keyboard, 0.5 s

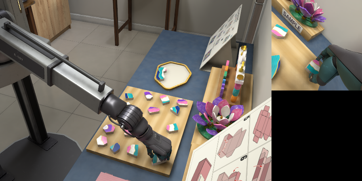R 96 841 659, 1 100 0, 98 -1 -20, 22, tips 15 17 122, 15 77 123, 7 32 71, -8 28 65, -17 31 57. Base. Camera 1682, 0 62 79, 100 0 0

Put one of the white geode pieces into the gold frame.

> r13 x15
